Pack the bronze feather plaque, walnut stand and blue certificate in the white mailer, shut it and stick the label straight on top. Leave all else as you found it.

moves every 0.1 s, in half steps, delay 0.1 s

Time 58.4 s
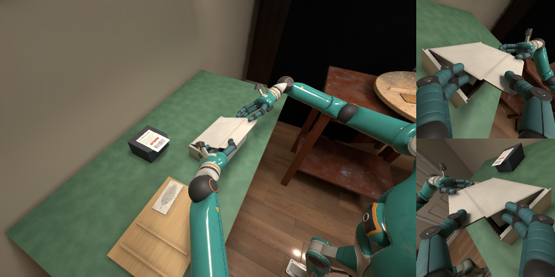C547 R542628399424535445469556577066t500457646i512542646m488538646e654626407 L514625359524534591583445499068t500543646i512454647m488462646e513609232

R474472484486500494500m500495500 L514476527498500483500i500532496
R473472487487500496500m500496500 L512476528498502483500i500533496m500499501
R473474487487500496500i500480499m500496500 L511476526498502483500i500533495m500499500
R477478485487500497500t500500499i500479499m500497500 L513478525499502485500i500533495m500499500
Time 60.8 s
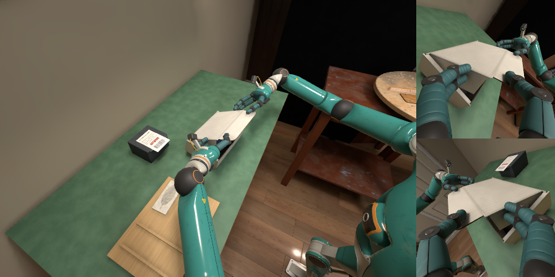C547 R540622403428533440462553575068t500456645i512541645m488541647e646623407 L509620361531532590584446490064t500544645i512467645m488459647e514611237

Li500517500
Ri500476499 Li500516500
Li500516500
Li500516500
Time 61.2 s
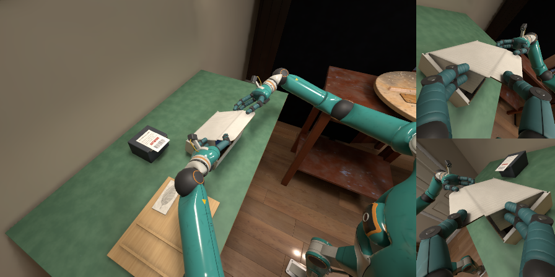C547 R539622403427533440462553575067t500458645i512542646m488542647e646623407 L509620361531532590584446491063t500541645i512463646m488459647e514611237

Lt500501501i500516500
Lt500502500i500516499
Lt500502500
Rt500501500m500497500 Lt500502500i500518499
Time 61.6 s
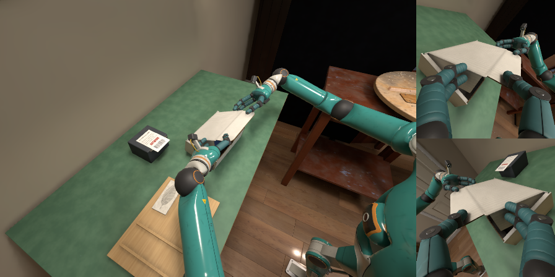C547 R539622403427533440462553575067t500458645i512542647m488543647e646623407 L510620361531532590584446490066t500541645i512459647m488458647e514611237

Rt500501500 Lt500502500
Rt500500501 Li500518498
Rt500499500 L522494518504510498500t500502500
R491496473495490503500m500496500 L524496517503506496500
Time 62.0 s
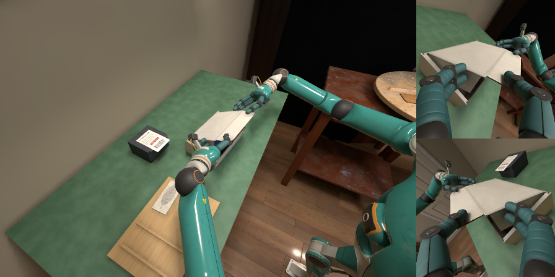C547 R539622403428533440462554575067t500458646i512542647m488543647e646623407 L510620361531532590584447490068t500543645i512458647m488458647e514611237

R490496471493496499500 L527496518500502491500
R491496469491500496500t500501500 L530498519495496487500t500500501m500502500
R491496469490504494500t500501500 L531498518495494485500t500499500i500520499
R491498469490506494500 L533500517495494485500i500522499
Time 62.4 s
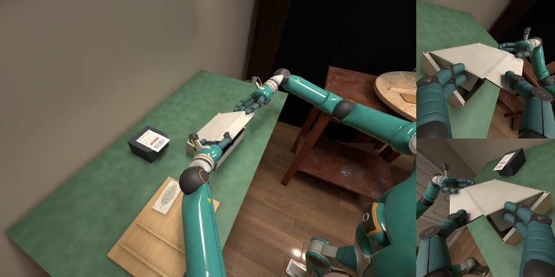C547 R539622402426535442469558575067t500457646i512540647m488542647e648623408 L510620361526534590581442499071t500544646i512455646m488456647e513609236

R492500471492502497500 L534502514499498489500m500504500
R496506470i500478497 L538508508504506498500i500525498m500505500
R500512469499492507500 L540514504506512504500i500526498m500506500
R503514467504488512500t500501500 L542518503507512505500i500527498
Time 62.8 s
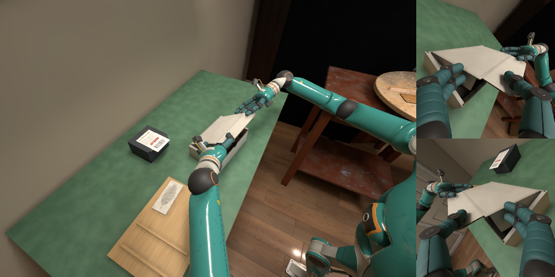C547 R540624400424536446476562575067t500457645i512540647m488542647e652623408 L513622360521536591580440505071t500543645i512454647m488456647e513605234

R505512466505484513500m500496500 L545516500509512504500i500528497m500506500
R509510464501482511500 L550512497507510501500i500528497m500506500
R510506462500482509500i500479498 L554508495506506499500i500529497m500506500e501500488
R513504460499482507500 L554504495
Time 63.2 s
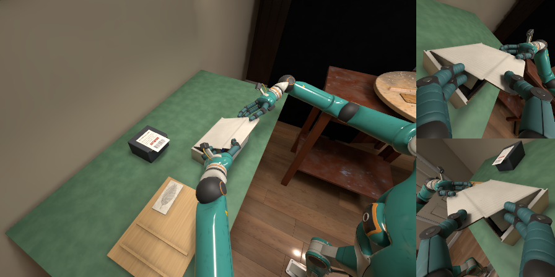C547 R544627398425535444470557576067t500457645i512540647m488542647e655626408 L517625357520534592583444503069t500543645i512456646m488458647e513606229

R514504457497482508500 L554504495505506497500i500528498m500505500
R515504459496482506500i500480498 L553504498504504500500
R515502468498482505500 L546502494i500528498
R513502487497484504500m500495500 L531498491
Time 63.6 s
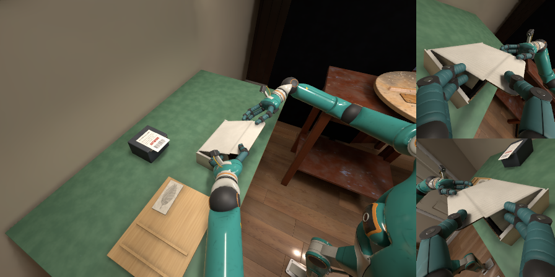C547 R549628394428534440464555575066t500458645i512540647m488542647e659628407 L523626352516534593584446505066t500542645i512458646m488460647e513599224

R509502500499486503500i500481498 L516498487502510499500i500526497m500501499
R508502507t500501500i500483498 L504496487500510500500i500521497m500497500
R507500510500492500500i500497500m500502500 L497500486500508500500i500499500m500496500
Ri500514502m500503500 Li500481502
